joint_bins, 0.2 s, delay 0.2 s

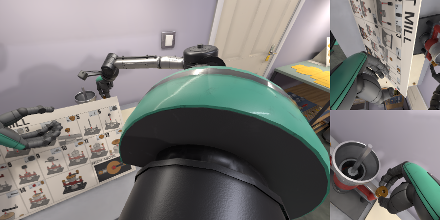R joints 50 88 -57 88 63 -50 45, 482 -587 154, 2 0 -100, 84 -55 1, 18, tips 11 29 124, 24 61 125, 6 62 125, -9 40 61, -21 39 55. L joints 82 -4 -75 66 103 -68 140, 419 -286 283, -27 -95 -17, 1 -18 98, 30, tips 15 -24 124, 21 -69 126, 4 -69 125, -12 -70 122, -28 -72 109. Torso joints 336. Base. Head -73 38. Camera 44 -83 565, 20 -76 -62, -96 -29 4

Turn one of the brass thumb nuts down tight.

129 123 130 130 114 110 157 6 130 128 127 128 128 128 128 127 128 128 128 127 128 128 127 128 128 128 129 128 128 128 79 128 128 128 128 128 128 128 128 128 128 128 128 128 128 128 128 128 128 128 128 128
